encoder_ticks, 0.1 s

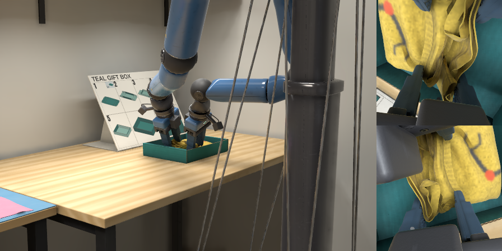R joints -12 -20 108 -24 -75 17, 374 -244 42, 31 -33 -89, -9 -94 32, 42. L joints -44 33 42 21 -55 -149, 470 -250 40, 5 -45 -89, 9 89 -45, 44. Torso joints 757. Base. Camera -564 1299 414, 52 -84 -17, -85 -53 0
1916,1823,3278,1778,1199,2245,42,1547,2422,2528,2282,1421,351,44,757,0,0,2048

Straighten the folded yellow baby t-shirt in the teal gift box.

1941,1813,3295,1807,1216,2223,45,1536,2425,2536,2242,1408,385,44,757,0,0,2048
